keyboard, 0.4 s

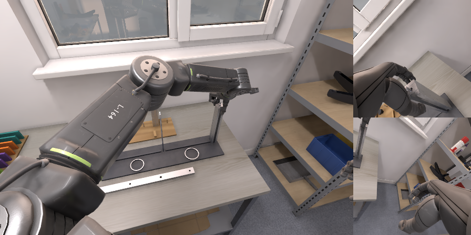R 389 368 184, -1 100 2, 45 -1 89, 46, tips 12 10 105, 20 69 106, 5 69 106, -8 34 56, -18 33 50. L 178 445 564, 0 100 0, 23 0 -97, 48, tips 12 -9 105, 20 -69 106, 6 -70 105, -8 -34 55, -18 -33 50. Base. Head 32 41. Camera 667, 0 66 75, 100 0 0

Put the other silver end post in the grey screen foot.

L> f1 w1 x2 thumb 0 -2 0 index 1 2 0 middle 0 3 0
